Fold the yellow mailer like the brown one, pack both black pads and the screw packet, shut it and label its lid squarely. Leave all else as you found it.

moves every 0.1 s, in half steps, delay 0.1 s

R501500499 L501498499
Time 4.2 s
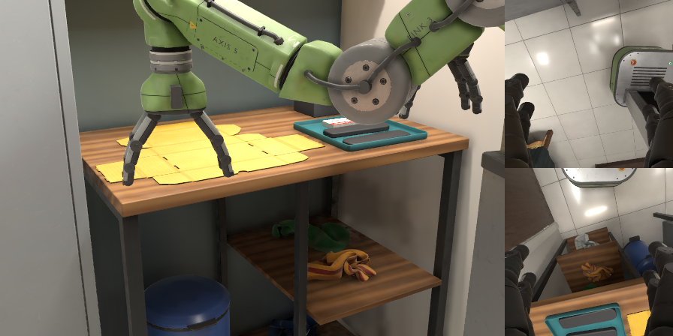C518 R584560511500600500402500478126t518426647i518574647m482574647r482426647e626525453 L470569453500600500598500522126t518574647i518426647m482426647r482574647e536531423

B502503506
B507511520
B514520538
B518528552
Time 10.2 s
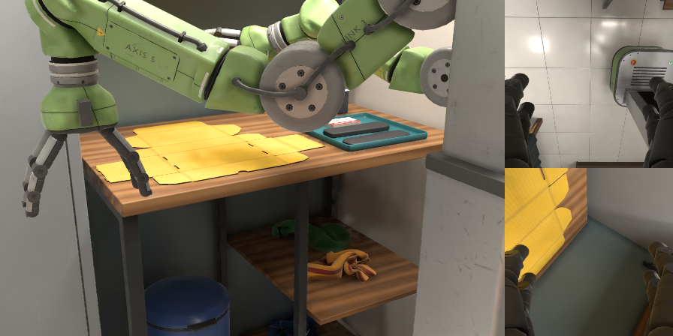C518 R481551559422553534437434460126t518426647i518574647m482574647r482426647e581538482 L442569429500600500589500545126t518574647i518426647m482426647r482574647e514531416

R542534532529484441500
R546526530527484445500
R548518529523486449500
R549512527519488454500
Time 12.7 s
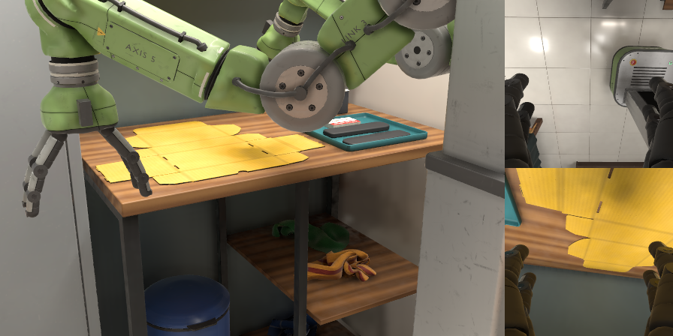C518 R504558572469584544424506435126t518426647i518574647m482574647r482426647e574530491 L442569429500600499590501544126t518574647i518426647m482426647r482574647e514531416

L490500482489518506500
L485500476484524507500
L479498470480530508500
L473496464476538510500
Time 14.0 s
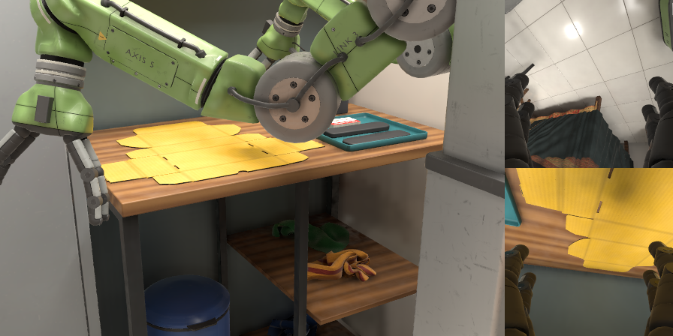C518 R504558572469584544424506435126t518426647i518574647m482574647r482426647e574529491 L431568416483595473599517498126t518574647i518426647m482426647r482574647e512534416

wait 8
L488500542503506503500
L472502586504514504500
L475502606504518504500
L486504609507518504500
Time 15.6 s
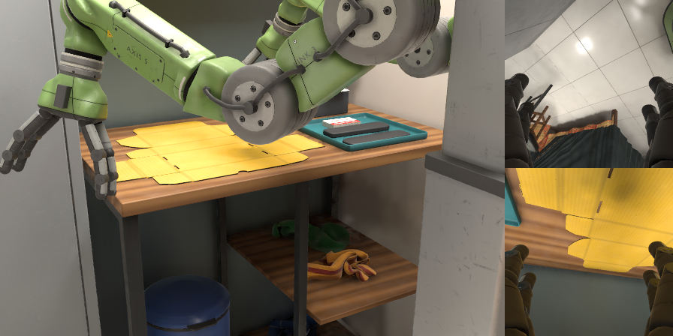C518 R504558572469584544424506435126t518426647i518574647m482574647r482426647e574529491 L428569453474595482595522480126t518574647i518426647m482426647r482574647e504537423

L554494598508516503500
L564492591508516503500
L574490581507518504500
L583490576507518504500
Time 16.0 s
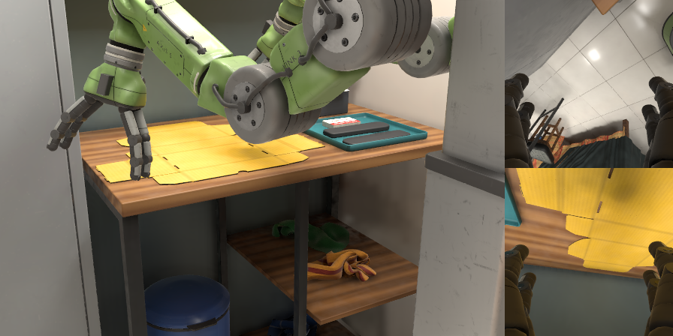C518 R504558572469584544424506435126t518426647i518574647m482574647r482426647e574529491 L440568473469595490592526470126t518574647i518426647m482426647r482574647e506538426

L590488566507516504500
L584488555507516504500
L553492532
L521498510
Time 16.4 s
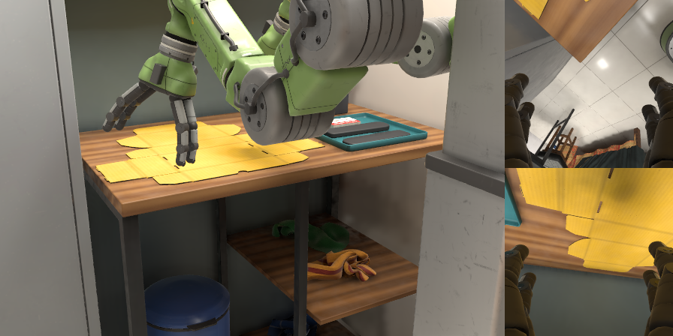C518 R504558572469584544424506435126t518426647i518574647m482574647r482426647e574529491 L458566487465594497586531460126t518574647i518426647m482426647r482574647e510539425

hold
hold
hold
hold
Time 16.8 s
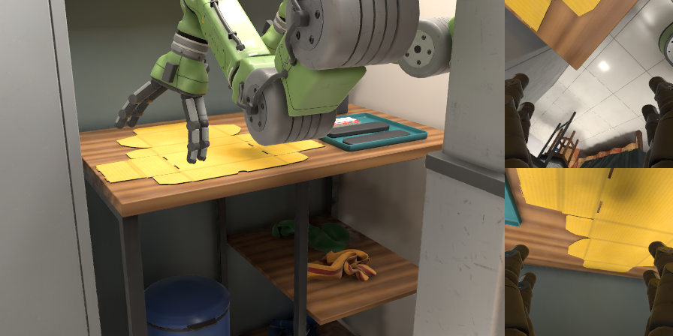C518 R504558572469584544424506435126t518426647i518574647m482574647r482426647e574529491 L458566487466594498586531460126t518574647i518426647m482426647r482574647e510539425

L503496497
hold
hold
L501498499
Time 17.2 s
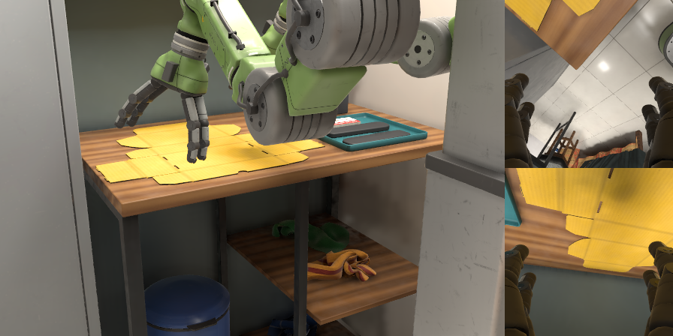C518 R504558572469584544424506435126t518426647i518574647m482574647r482426647e574529491 L459566487466594498586531460126t518574647i518426647m482426647r482574647e510539425

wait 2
L501498499500502500500
L497498497497506503500
L487498496493512507500
L476496493487518513500
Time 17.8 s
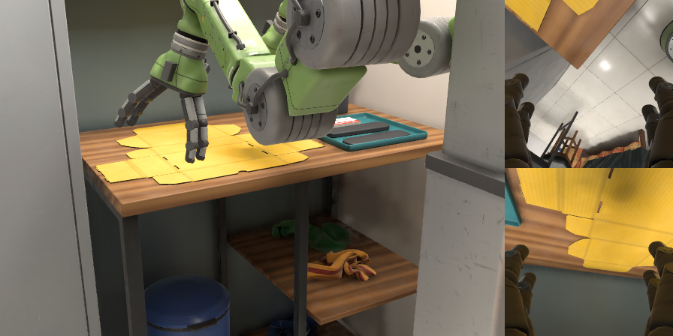C518 R504558572469584544424506435126t518426647i518574647m482574647r482426647e574529491 L457566487463593497584532455126t518574647i518426647m482426647r482574647e510539425

L468492490483526517500
L459488490476536521500
L451484487467544527500
L444478488460550531500
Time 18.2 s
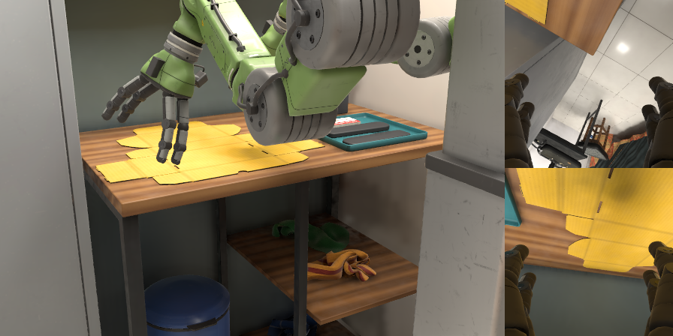C518 R504558572469584544424506435126t518426647i518574647m482574647r482426647e574529491 L446563484445583492559531426126t518574647i518426647m482426647r482574647e510539425

L439470492454556533500
L436462498443562536500
L436454504433564540500
L440444514423566542500
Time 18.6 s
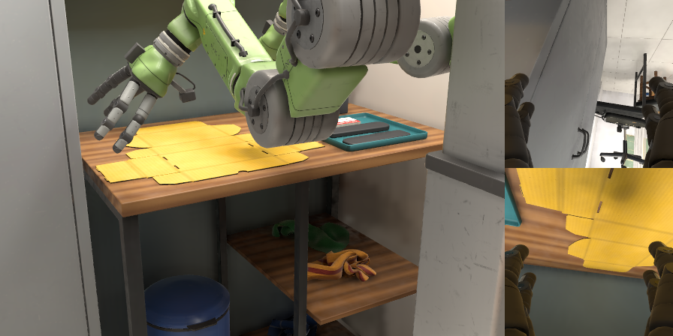C518 R504558572469584544424506435126t518426647i518574647m482574647r482426647e574529491 L433555484424564490518507402126t518574647i518426647m482426647r482574647e510539424

L446436525413568546500
L454430536403568550500
L467430549395566553500
L482430562388562557500
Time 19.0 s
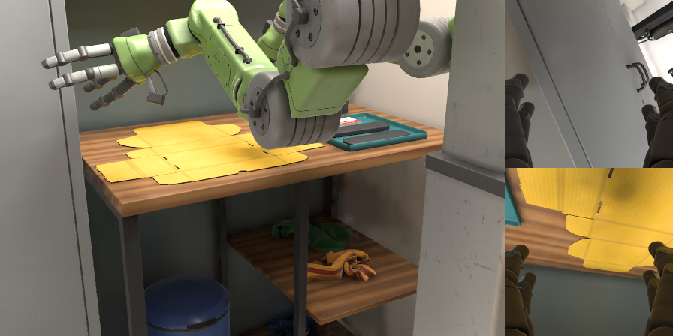C518 R504558572469584544424506435126t518426647i518574647m482574647r482426647e574529491 L421539493404528502480439424126t518574647i518426647m482426647r482574647e511540423

L499432576382558562500
L516436588378552570500
L534440598373546579500e503504494
L550440605372540589500e501504499
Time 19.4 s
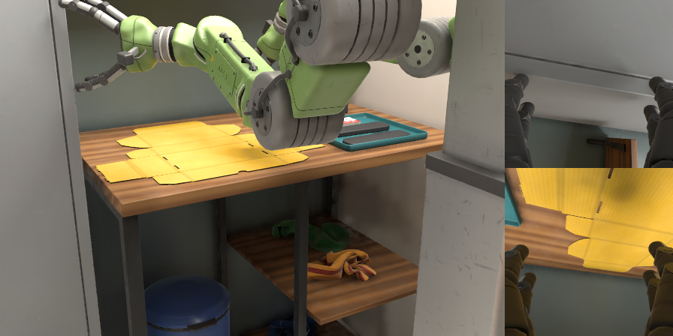C518 R504558572469584544424506435126t518426647i518574647m482574647r482426647e574529491 L424524512405492531511401509126t518574647i518426647m482426647r482575646e512540421

L567438608376532602500e499502501
L580440607379524613500
L589454606381518625500
L594478599386514629500
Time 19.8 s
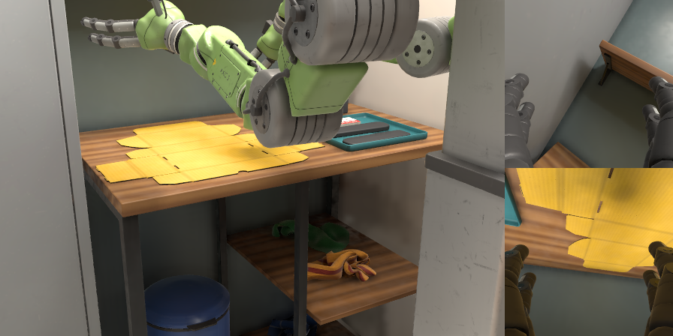C518 R504558572469584544424506435126t518426647i518574647m482574647r482426647e574529491 L444511540438468571576497565126t518574647i518426647m482426647r482574646e511538423

L590510589390510630500
L578540574396510628500
L563564561401510622500
Re499502501 L546580544406510618500e493496513
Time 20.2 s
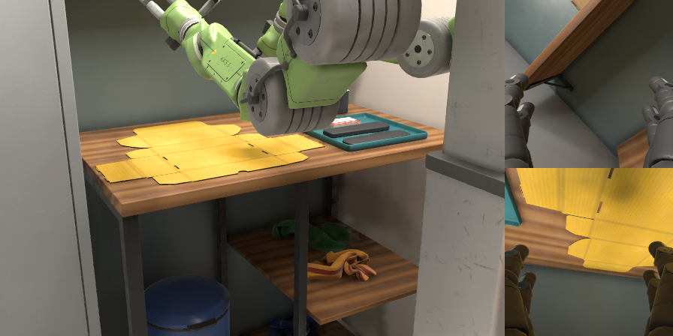C518 R504558572469584544424506435126t518426647i518574647m482574647r482426647e574529491 L459520554464484592539587531126t518574647i518426647m482426647r482574646e510536425

L529588524411512612500e494492511
L513588507417514604500
L497586494423514593500
L486576483428514581500
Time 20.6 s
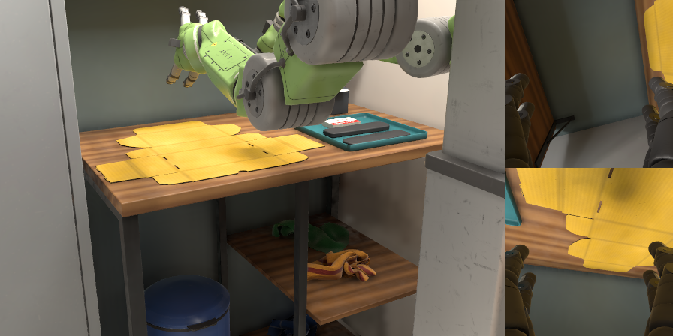C518 R504558572469584544424506435126t518426647i518574647m482574647r482426647e574529491 L462541557472519594463588471126t518574647i518426647m482426647r482574646e509535427

L479568473434512570500
L475556469441512560500
L475544471450510549500
L478534474460508539500
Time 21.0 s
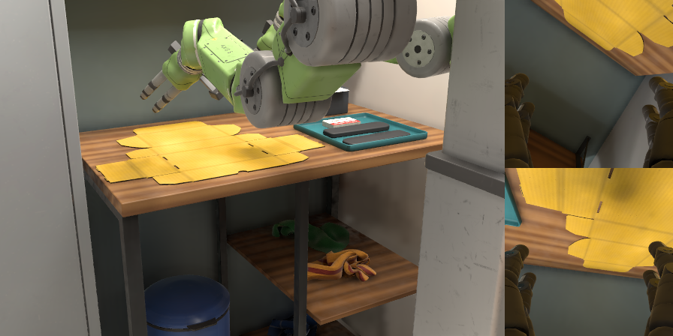C518 R504558572469584544424506435126t518426647i518574647m482574647r482426647e574529491 L456556551464545582424537446126t518574647i518426647m482426647r482574646e508534428

L483524477470506529500
L487514481479504518500
L494506489487502510500
hold
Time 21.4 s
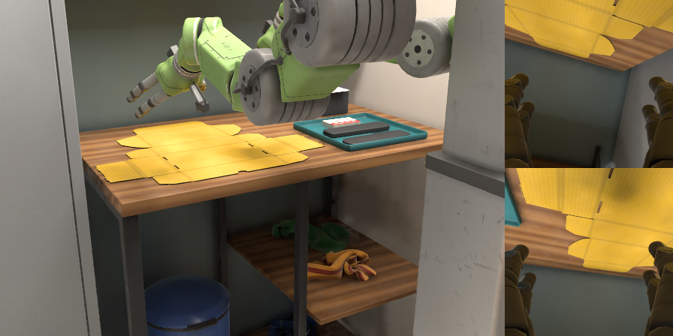C518 R504558572469584544424506435126t518426647i518574647m482574647r482426647e574529491 L453559547461551576419520445126t518574647i518426647m482426647r482574646e508533429

L501498499
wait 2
R501500499 L501500499
R501510499e500512503 L501510499e500496503
R501524499e501518501 L501522499e500502503
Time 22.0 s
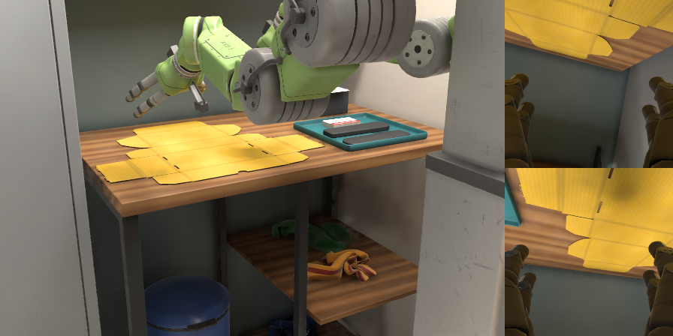C518 R504559572469584544424506435126t518426647i518574647m482574647r482426647e574530491 L453559548460551576419520445126t518574647i518426647m482426647r482574646e508533429

R501522499e501516501 L501522499e500510503
R501512499e500512503 L501514499e500512503
R501508499e500510503 L503508497e500512503
R501508499e500510503 L503508497e500510503
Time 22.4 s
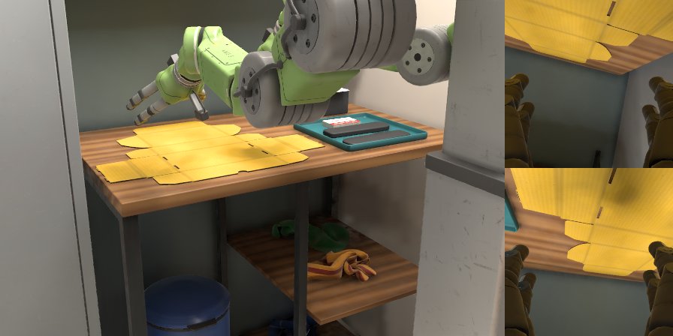C518 R504563572469584544424506435126t518426647i518574647m482574647r482426647e574533491 L453563548460551576419520445126t518574647i518426647m482426647r482574646e508535429

R503508497e500510503 L501508499e500510503
R501508499e500510503 L501508499e499510504
R501510499e500510503 L501510499e500510503
R501510499e500510503 L501510499e500510503
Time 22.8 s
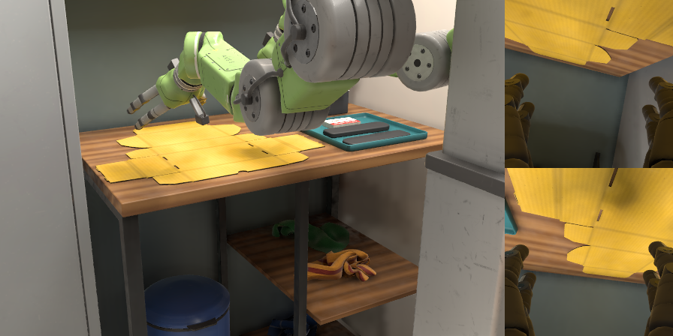C518 R504565572469584544424506435126t518426647i518574647m482574647r482426647e574536491 L453566548460551576419520445126t518574647i518426647m482426647r482574646e508537429

R501510499e500510503 L501508499e500510503
R501508499e500508503 L501506499e500510503
R501506499e500508503 L501506499e500510503
R501506499e500508503 L501508499e500510503
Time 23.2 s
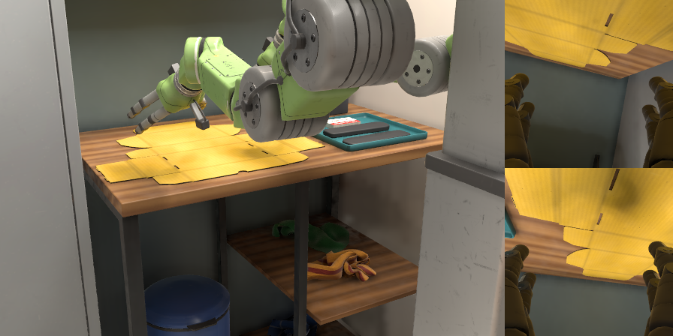C518 R504567572469584544424506435126t518426647i518574647m482574647r482426647e574538491 L453568548460551576419520445126t518574647i518426647m482426647r482574646e508540429

R501508499e500508503 L501508499e500510503
R501506499e500508503 L501506499e500508503
Re500508503 Le500506503
Re499506504 Le500506503
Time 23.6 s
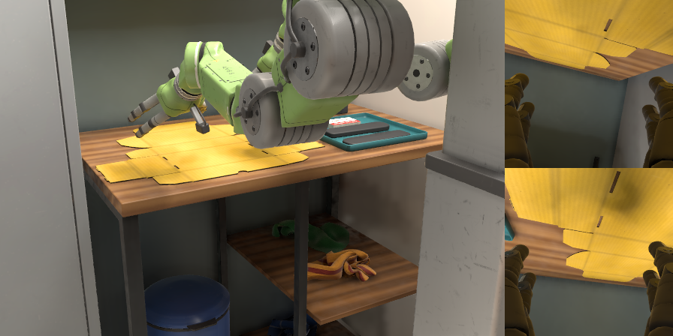C518 R504569572469584544424506435126t518426647i518574647m482574647r482426647e574540491 L453570548460551576419520445126t518574647i518426647m482426647r482574646e508541429

Re499504504 Le500506503
Re499502504 Le500504503
hold
hold
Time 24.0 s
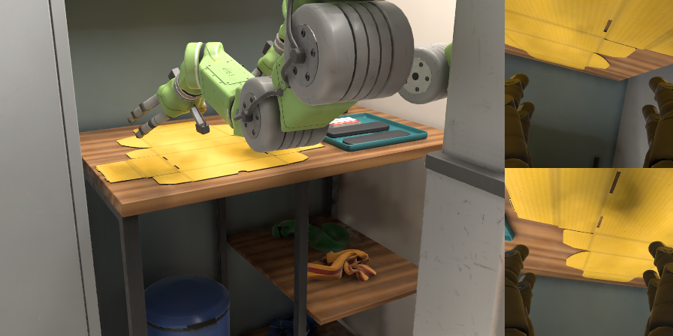C518 R504569572469584544424506435126t518426647i518574647m482574647r482426647e574540491 L453570548460551576419520445126t518574647i518426647m482426647r482574646e508542429

R499504507496502501500 L496502504490504496500
R496508516489506503500 L489504511480510491500
R494508523486508503500 L480506520470514487500
R493510530484508504500 L477510522463516483500
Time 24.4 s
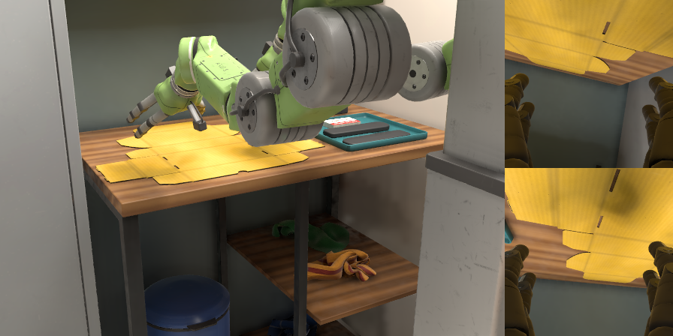C518 R504570575469586540422502437126t518426647i518574647m482574647r482426647e572538495 L451571549466560572417518447126t518574647i518426647m482426647r482574646e504539436

R491514534482510504500 L479508524462518481500
R491514537479512504500 L480506522463518483500
R494510534480510503500 L479506524465518481500
R494508528483508503500 L477506522465520481500
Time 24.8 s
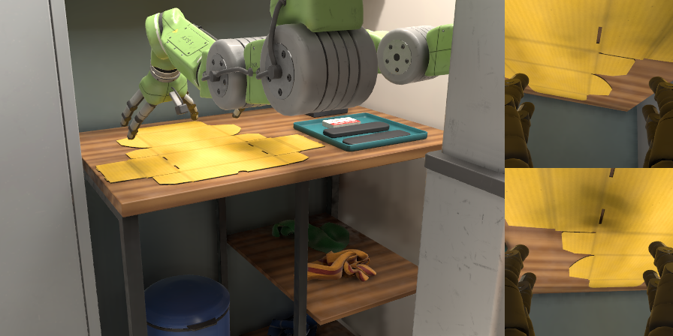C518 R501574582469590530418491444126t518426647i518574647m482574647r482426647e567531505 L447574555484582556413515453126t518574647i518426647m482426647r482574646e492528454

R494508523486508503500 L481504518469518483500
R496508518489506503500 L486500514478512486500
R498502510493504501500 L493496507487506493500
Re496490510 Le490504515
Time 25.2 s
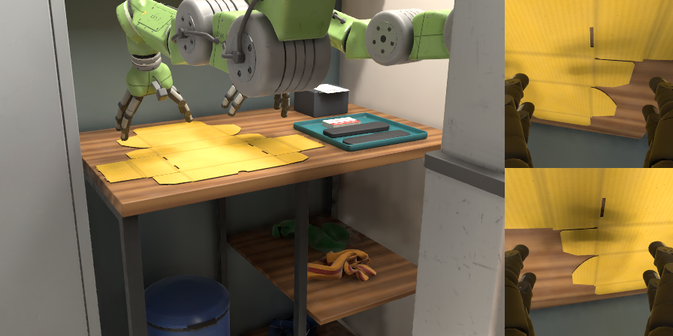C518 R500576587469593522415484449126t518426647i518574647m482574647r482426647e565526511 L443576558500592538410517460126t518574647i518426647m482426647r482574646e483517468

hold
R504498496
R501502501 L500500500
R497522511 L486520503
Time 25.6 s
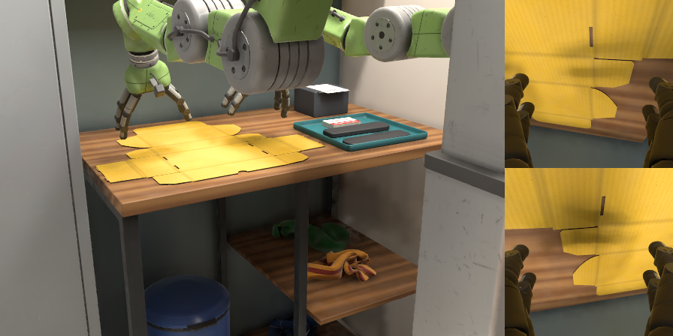C518 R500576587469593522415484450126t518426647i518574647m482574647r482426647e565525511 L443576558500593538410516460126t518574647i518426647m482426647r482574646e483519468

R490538521501498501500 L470538507
R487544527 L462548510500498500500
R490540524 L463544508
R494522511 L479526504
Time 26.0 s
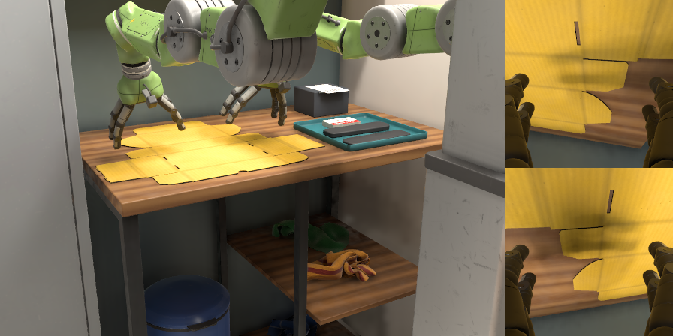C518 R498584592469593522416484449126t518426647i518574647m482574647r482426647e562524516 L437584560500593537410516460126t518574647i518426647m482426647r482574646e478519472

R500504500
L503496494
hold
hold
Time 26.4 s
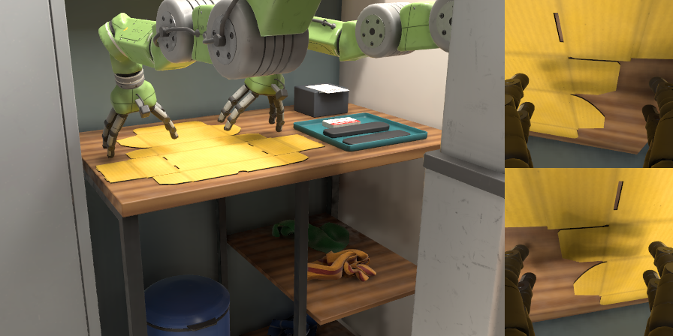C518 R497586593469592522416484449126t518426647i518574647m482574647r482426647e562524516 L435586560500593538410516460126t518574647i518426647m482426647r482574646e477519472

hold
R500502500 L500500500
hold
hold
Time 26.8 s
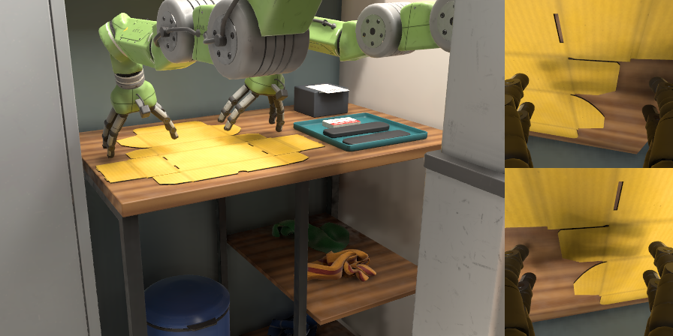C518 R497587594469592522416484449126t518426647i518574647m482574647r482426647e562524516 L434587561500593538410516460126t518574647i518426647m482426647r482574646e477519472

hold
R504506493e499494504 L507506493e503518497
R507514490e503510497 L510512487501498501500e501516499
R513512479 L514510478e512522480
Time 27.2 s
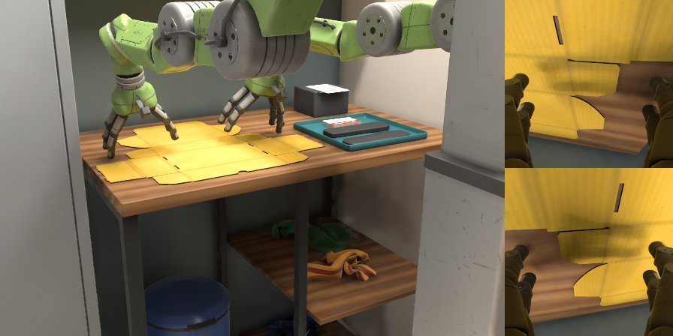C518 R498588593469592522416484449126t518426647i518574647m482574647r482426647e562525516 L435588560499593538410516459126t518574647i518426647m482426647r482574646e478522471

R519506465 L519502465e516532470
R523502446e524542459 L523502449500502500500
R528502434500502500500 L525502439
R528502428 L525502434500502497500
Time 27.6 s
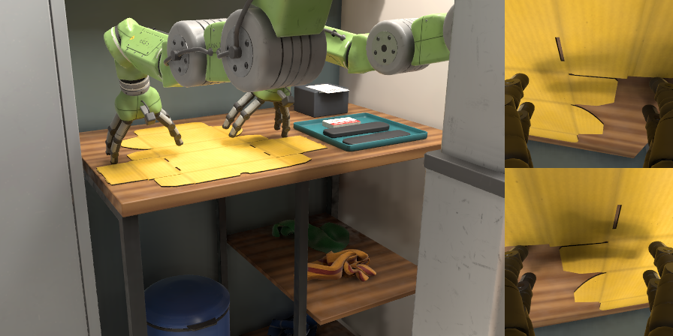C518 R502589583469592523415484449126t518425646i518574647m482574647r482426647e568534506 L439588550499592538410515460126t518574646i518426647m482426647r482574646e483529461

R528502428499502501500 L525502431500502497500
R526502430 L526502432499502499500
R526504430497502500500 L526502432499502499500
R528504431t501501501 L523502435
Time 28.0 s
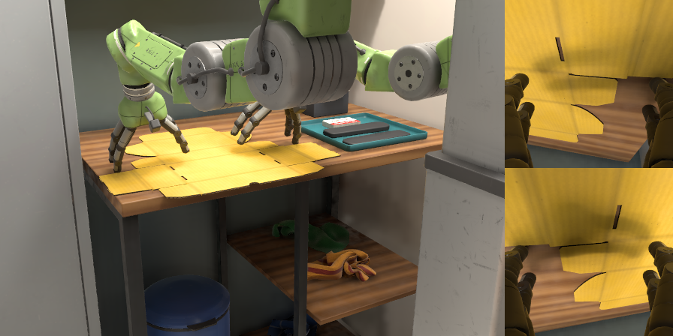C518 R507589567469592523415484450126t518425646i518574647m482574647r482426647e575541494 L444588536500592538409516461126t518574646i518426647m482426647r482574646e490534449

R526502432499502501500 L523502441499502499500t501499500
R523504446t502502501 L522502451
R517500463497502500500 L516498465501502499500t501497500i500503500m500503500r500497500
R504484490497502503500 L500482483500504500500t500491500i500508500m500509500r500491500
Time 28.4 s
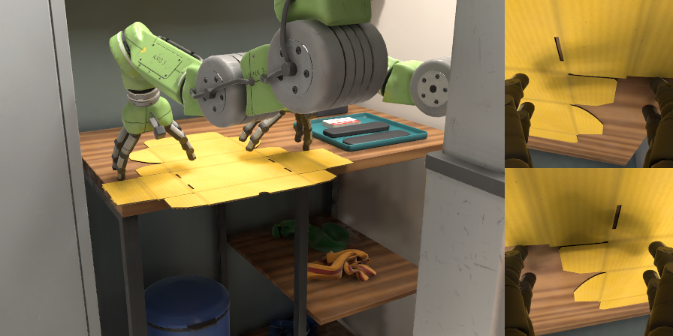C518 R512588556470592524414484451126t519426647i518574647m482574647r482426647e581545484 L448588525500592539409516462126t519573646i518427647m482427647r482573647e495537440

R494464517497502508500t501502500 L492466497497508503500t500488500i500512500m500512500r500488500
R493456535497504520500t499500500 L508466500494520508500t500489500i500511500m500511500r500489500
R495462538494508531500 L537478495491534511500t500497501i500503501m500503501r500497501
R501474535490510541500 L560490489490544515500t500492502i500515502m500516502r500484502
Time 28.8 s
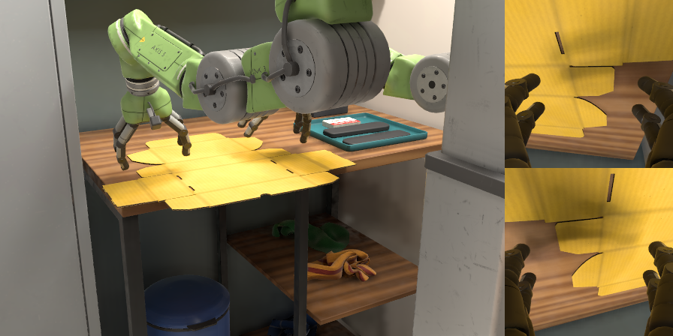C518 R510581562458588522416471455126t519427647i518574647m482574647r482426647e582543488 L450583524501594535403510476105t519560647i518439647m482439647r482561647e496535440

R505482534490510547500 L572500488489548517500t500502500i500503500m500503500r500497500
R507488533488510551500 L577504487487550518500t500501499
R504490535487508552500 L577506487487552515500t500501499i500499499m500499499r500501499
R504492535484506549500 L575506488489552514500t500488501i500517500m500517500r500483500
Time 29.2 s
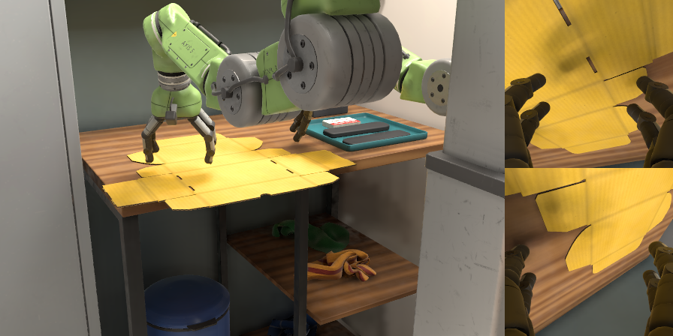C518 R510577570430569519430438465126t518426647i518574647m482574647r482426647e587546490 L467583521499596527401496514100t519560647i518444647m482444647r482556647e502536437

R502490534483506548500 L574508487487552513500t500498499i500498499m500498499r500502499
R502490534481504549500 L574508487486552511500t500502499
R504490535480502551500 L577506487487552510500
R502490534478500549500 L577506487489552508500
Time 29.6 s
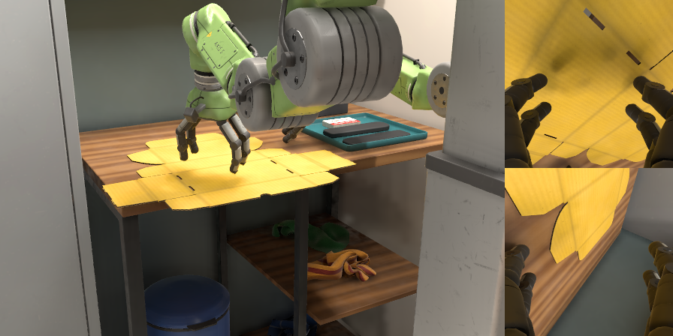C518 R510574579408537512461410479126t518426647i518574647m482574647r482426647e590548496 L485585518498599517418489556099t519558647i518443647m482443647r482557647e508537435

R501492533478498546500 L575506488487552507500
R500492534478496546500 L574506487487552507500
R500490534478494546500 L572506488487552507500
R500490531481494541500 L562506489487544504500
